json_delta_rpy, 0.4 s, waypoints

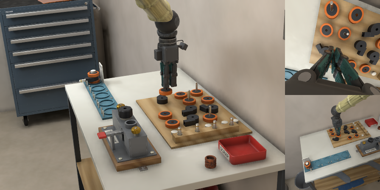R 875 -82 95, 0 0 -100, -3 -100 0, 7. Camera 311 -1546 686, 28 88 -38, 95 -32 -6

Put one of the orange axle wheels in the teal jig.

{"arm": {"position": {"x": -79.8, "y": 136.1, "z": 4.5}, "rotation": {"roll": 0.0, "pitch": 0.1, "yaw": 0.0}, "grip": 0.00}}
